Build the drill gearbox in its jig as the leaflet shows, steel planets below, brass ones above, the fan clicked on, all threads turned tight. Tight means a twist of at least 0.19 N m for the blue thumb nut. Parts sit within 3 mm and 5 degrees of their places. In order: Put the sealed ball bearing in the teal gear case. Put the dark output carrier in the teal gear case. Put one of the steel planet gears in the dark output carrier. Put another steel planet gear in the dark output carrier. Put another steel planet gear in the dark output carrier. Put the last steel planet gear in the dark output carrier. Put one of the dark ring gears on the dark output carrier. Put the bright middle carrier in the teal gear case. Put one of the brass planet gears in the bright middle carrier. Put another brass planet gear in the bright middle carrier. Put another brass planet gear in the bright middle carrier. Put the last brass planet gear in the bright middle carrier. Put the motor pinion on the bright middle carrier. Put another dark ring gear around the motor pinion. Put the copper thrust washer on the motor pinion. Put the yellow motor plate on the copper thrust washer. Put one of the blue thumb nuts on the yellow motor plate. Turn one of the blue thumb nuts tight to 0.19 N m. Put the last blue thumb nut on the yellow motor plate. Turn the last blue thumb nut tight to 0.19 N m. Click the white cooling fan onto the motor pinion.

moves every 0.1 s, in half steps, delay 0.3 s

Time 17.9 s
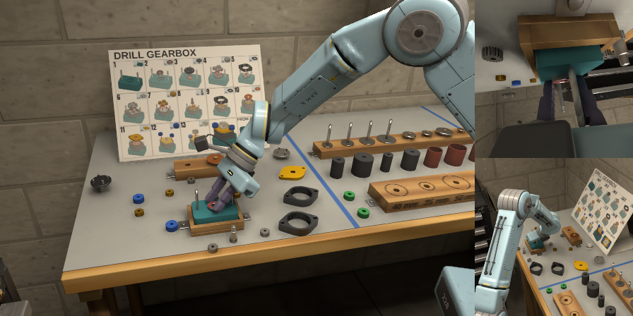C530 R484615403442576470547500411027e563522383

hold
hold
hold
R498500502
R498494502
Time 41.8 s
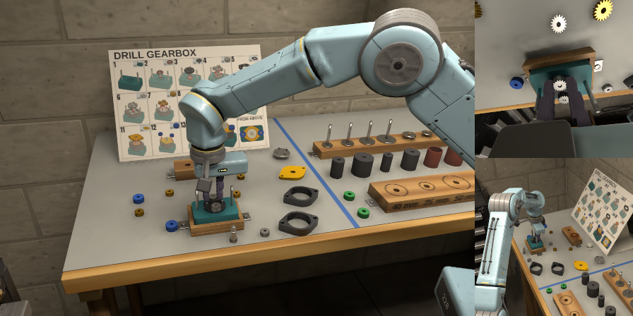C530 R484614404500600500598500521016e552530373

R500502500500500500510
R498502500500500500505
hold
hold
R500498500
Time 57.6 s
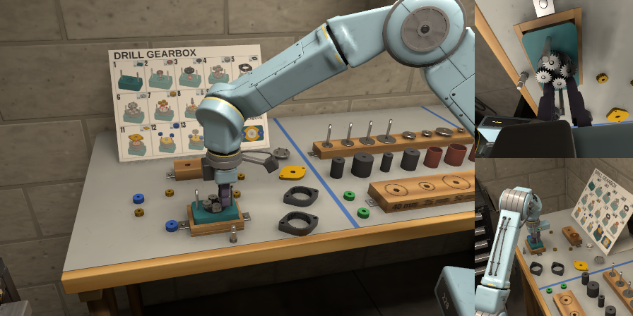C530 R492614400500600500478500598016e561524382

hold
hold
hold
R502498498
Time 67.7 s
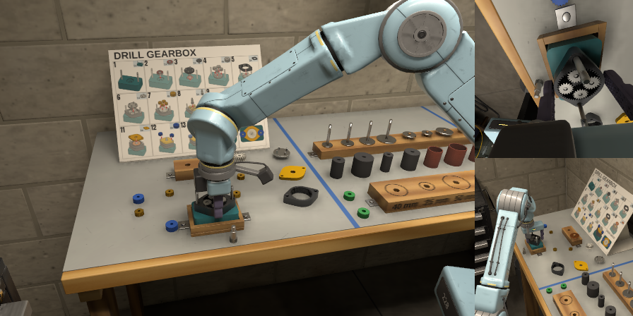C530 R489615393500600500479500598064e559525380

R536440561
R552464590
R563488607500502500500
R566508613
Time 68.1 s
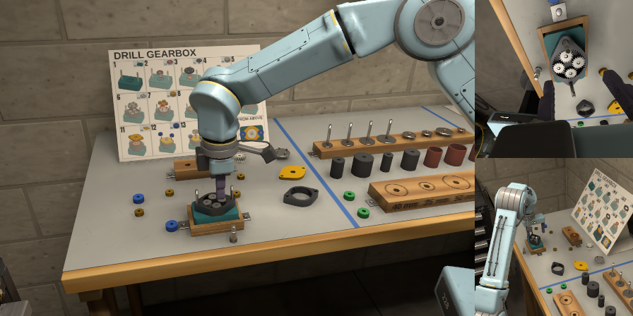C530 R491604396500600500479500598064e564520380

R568522617
R566530615
R566536613500502500500
R566540613e527524566
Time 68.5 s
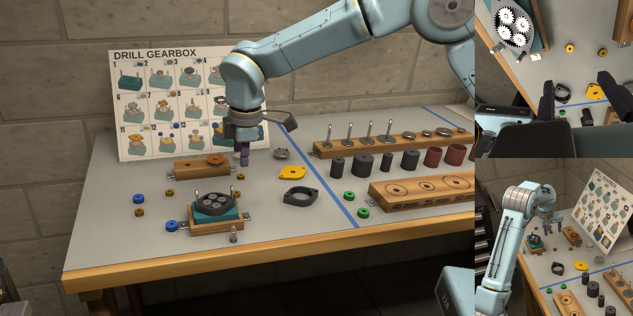C530 R504600418500600500480500598057e573517388

R564544611
R557542600
R548536584
R536528563500502500500
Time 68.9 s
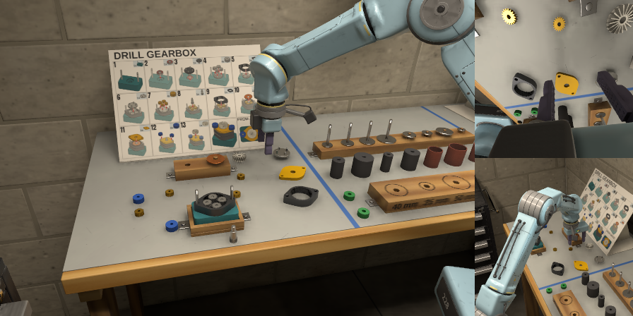C530 R519607443500600500481500598057e579521401

R523522538
R511514517
R504504506
hold
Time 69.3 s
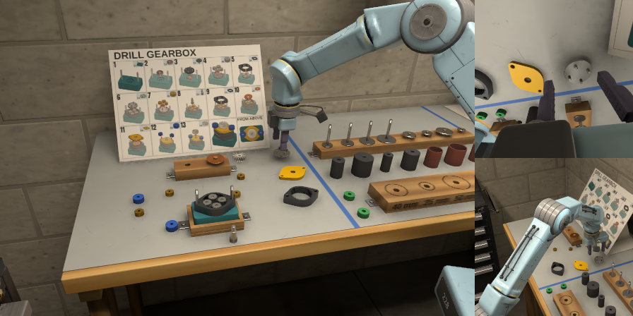C530 R529615461500600500481500598057e583528412

hold
hold
R500506500500502500500
R500512502500504500500
R500522502
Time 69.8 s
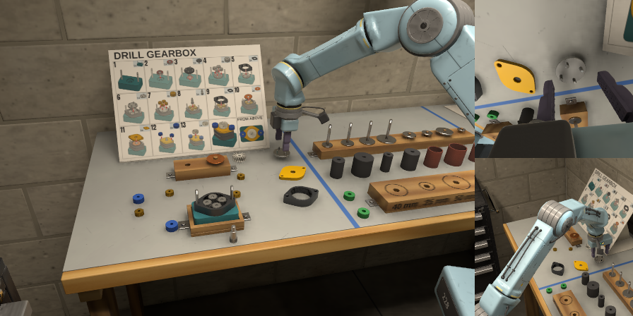C530 R531617464500600500481500598057e583529414

R500528500502502500500
R502526500
R500516502500502500500
hold
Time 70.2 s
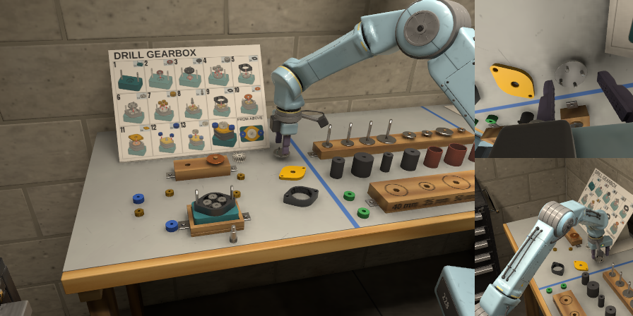C530 R531620464500600500483500599057e583530415

R500502502
R500500502500500500460
R500500502500500500460
R500500500500500500460
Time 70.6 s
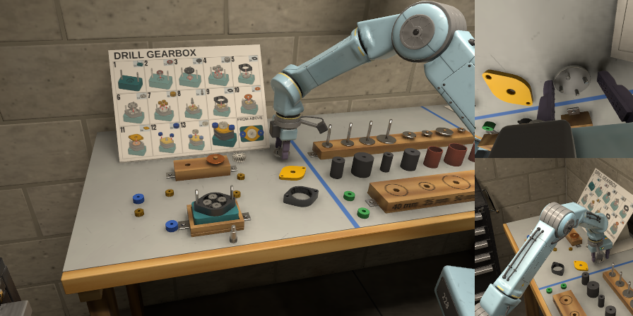C530 R531624465500600500484500599057e582532416

R500500500500500500460
R500500500500500500490
R500500500500500500490
R500500500500500500490
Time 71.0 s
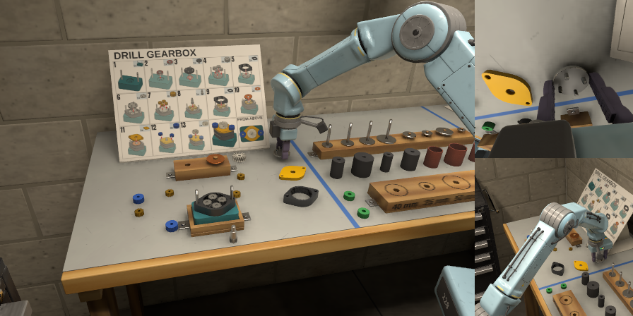C530 R531624465500600500485500599046e582532416

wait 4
R500490498
R496476494
R487458479
R477446464500502500500
R462442441500506500500
R450442420500508500500
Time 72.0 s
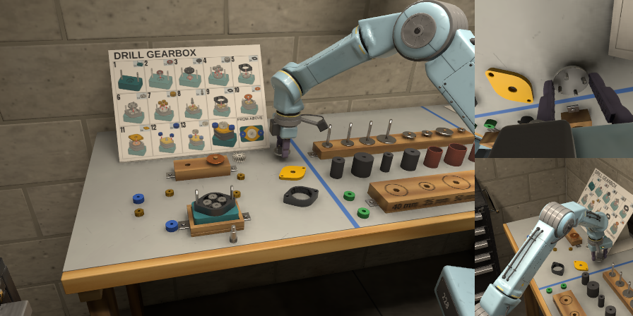C530 R531621464500600500485500599045e582531415

R443448406500508498500
R439456399500508498500
R435464397500508500500
R435468397500510500500
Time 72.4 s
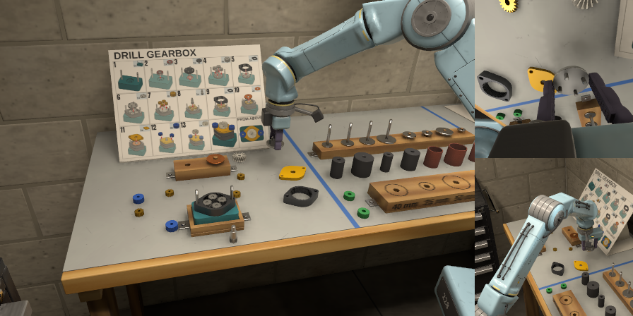C530 R523609452499600500488500599045e580523405

R437474395500510500500
R435480395500508500500
R435486395498510500500
R435494399498510500500
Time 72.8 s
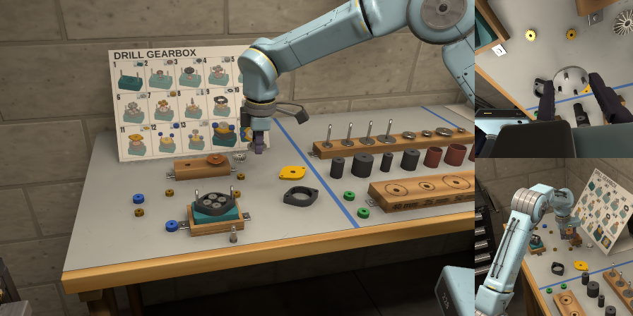C530 R509601430500600501495499600045e574518392

R441504406500508500500
R451516422500506502500e468518474
R469534452500504502500
R486546477500502500500
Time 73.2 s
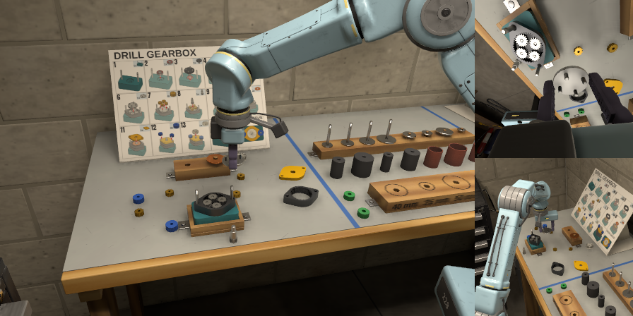C530 R495597407500600500503500600045e567519381

R495540490
R498528498
R500514502
hold
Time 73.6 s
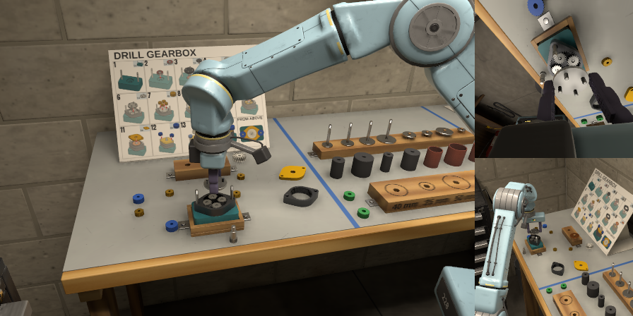C530 R487604395500600500506500600045e561523377

hold
hold
R500502500
R500506500
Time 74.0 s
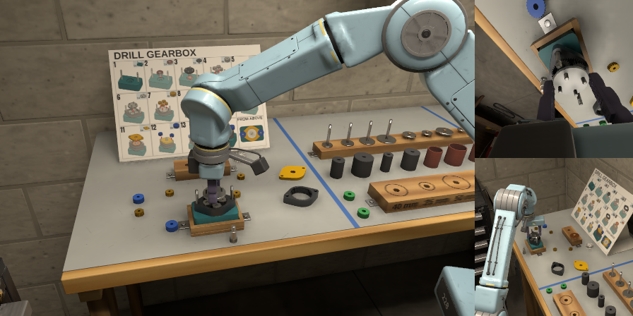C530 R487608395500600500506500600045e559524378

R500510500500502500500
R500510500
R500508500
R500508500
R500508500
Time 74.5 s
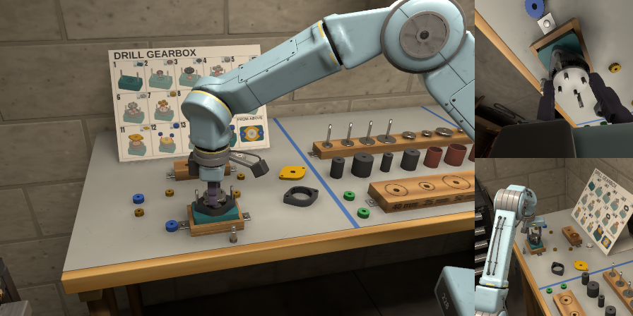C530 R487610395500600500507500600045e559524378

R500508500
R500506500
hold
hold
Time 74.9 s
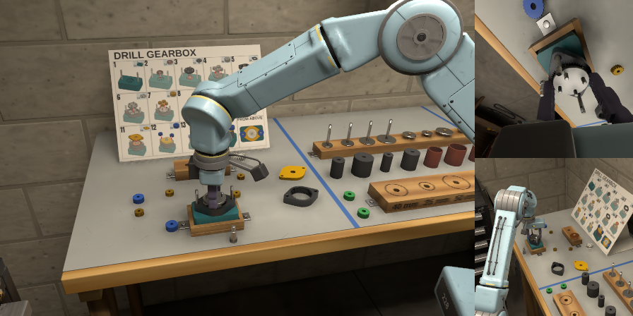C530 R487612395500600500507500600045e558525378

hold
R500500500500500500510
R500500500500500500506
hold
R500500500
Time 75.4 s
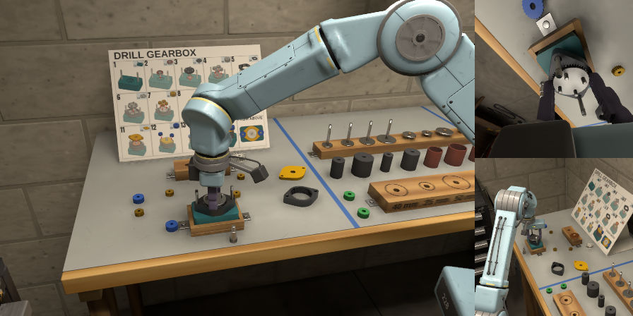C530 R487612395500600500507500600045e558525378

hold
R500498498
R500492498
R500482498
R498464502
R494442506500498502500
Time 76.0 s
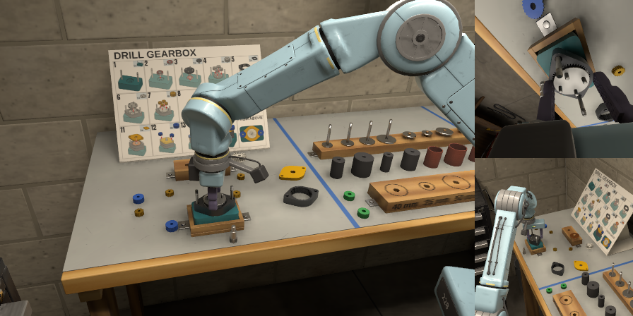C530 R487612395500600500507500600052e558525378

R483438517500496502475
R470454532500492504500
R452490549499488508500
R437524562501486510500
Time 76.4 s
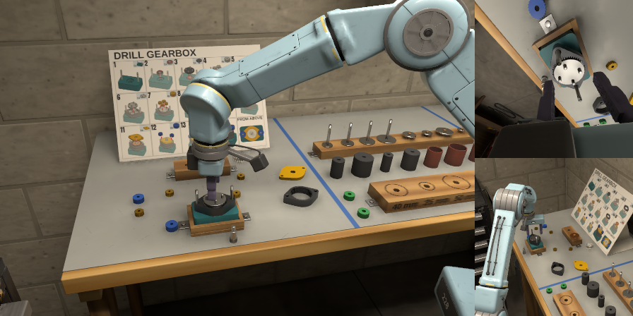C530 R486604395499600500506500600052e560523377

R431552567501484510500
R429572571499484512500
R437574564499486512500
R448568552499488508500
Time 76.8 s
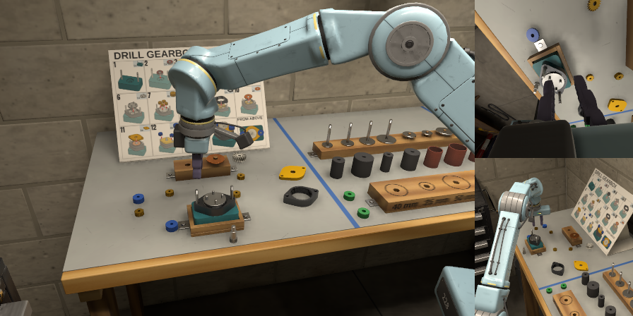C530 R477600405494600500498499600027e555530382

R463552537500490506500
R476538524500494506500
R487518511
hold
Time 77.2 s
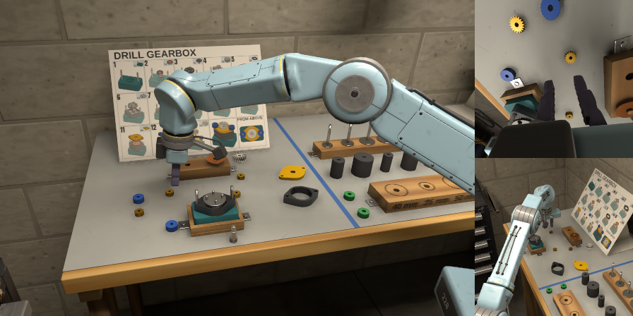C530 R463615418487599499487500599027e545552391

R498502502
hold
R500502500
R500504500500498500500
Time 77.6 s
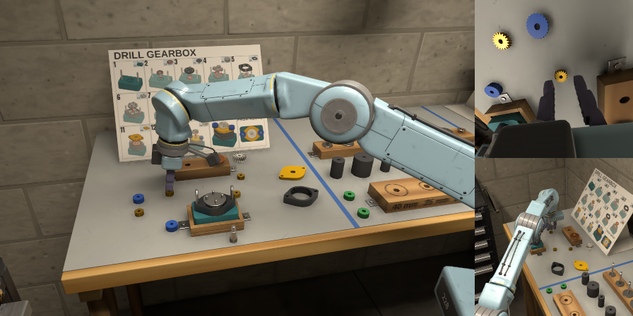C530 R460620422485599498485499599027e542560393

R500506500500496500500
R500512500500496500500
R500520500500496500500
R500522500500496500500
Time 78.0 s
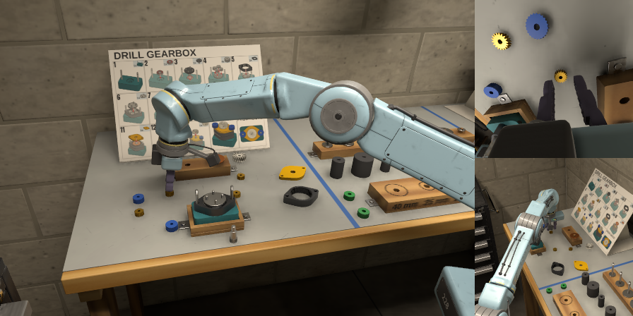C530 R460620422485599498484499599027e542560393

R500516500
R502508502
hold
R500500502
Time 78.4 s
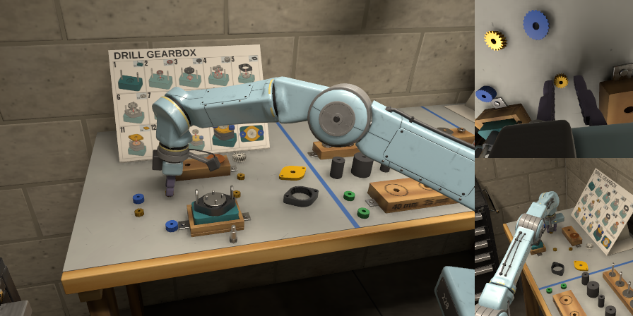C530 R460624422485599498481499598027e542562393

R498498502500500500473
hold
hold
hold
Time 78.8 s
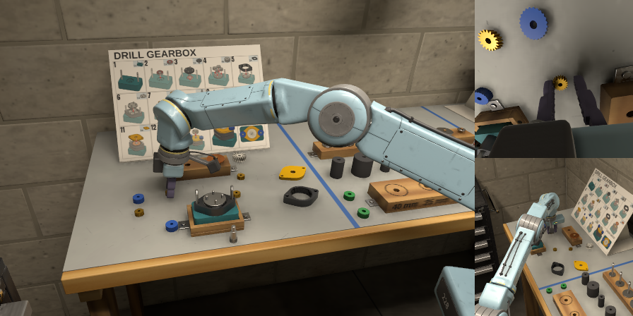C530 R460625422485599498481499598027e542562394

hold
hold
R502488498
R508472495
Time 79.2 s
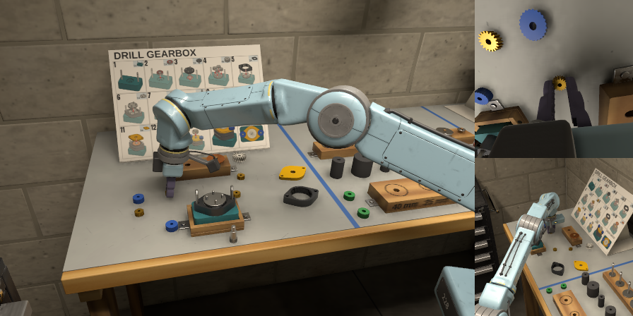C530 R460625422485599498481499598016e542562394

R525454482500502500500
R544442467
R561438456500504500500
R570444449
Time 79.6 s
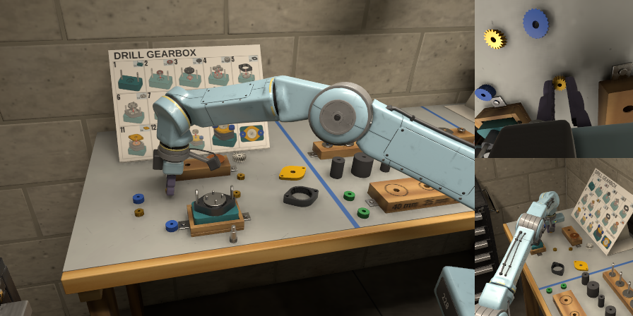C530 R460623422485599498481499598016e543559393

R574450445498504498500
R574462445500504498500
R563480454500504500500e553434482
R540498469
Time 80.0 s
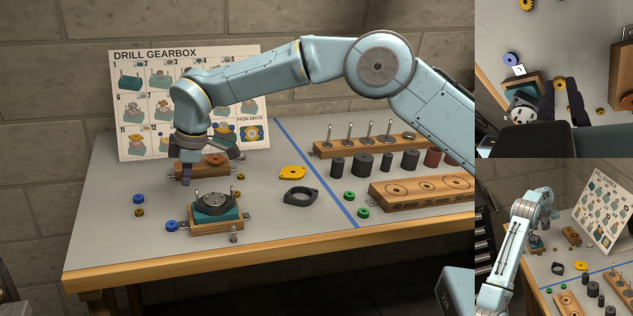C530 R472610413485599498483499599016e554536390

R521510485
hold
R502502498
hold
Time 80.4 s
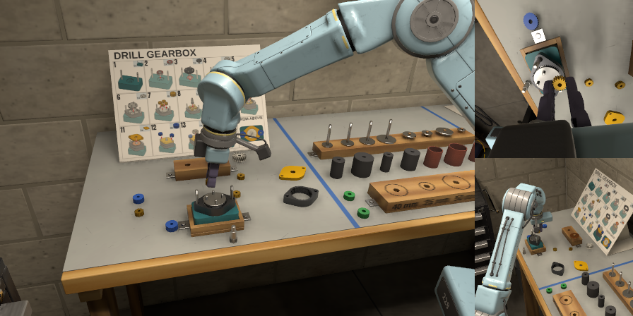C530 R486605403484599499486499599016e565521385

hold
R500500502
R500506502
R500510502
R500510500
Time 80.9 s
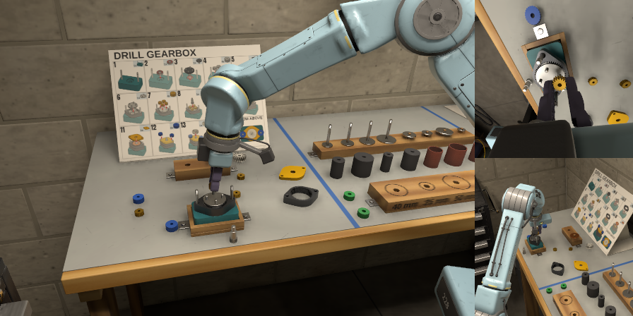C530 R487606402485599498486500599016e566521385

R500508500
R500510500
R500510500
R500510498
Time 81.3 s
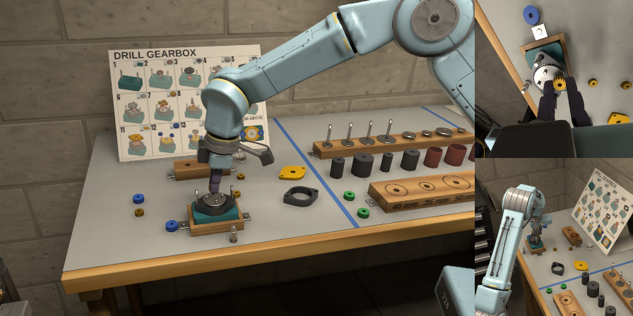C530 R487608402485599498486499599016e565522385

R500508498
hold
hold
hold
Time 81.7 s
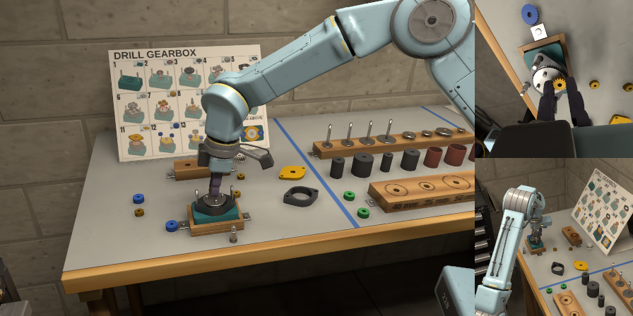C530 R487610402485599498486500599016e565522386

R500500500500500500510
R500500500500500500505
hold
hold
hold
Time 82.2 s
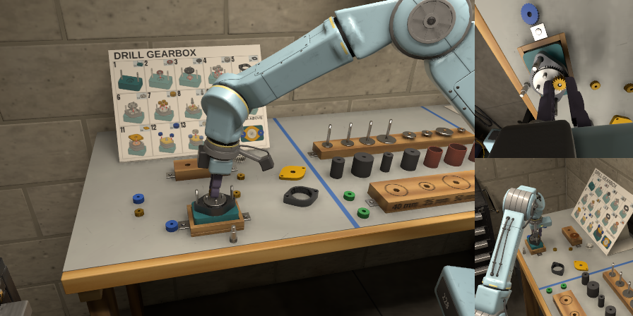C530 R487610402485599498486499599016e565522386

R500500498
R500496498
R500486498
R496474500500502500506
R482460501500506500500
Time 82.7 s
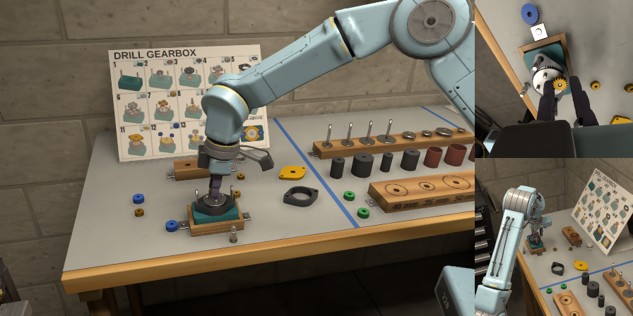C530 R487610402485599498486499599021e565522386

R458456501500514504500
R424466501500526506500
R400486503499534508500
R390508502499536510500
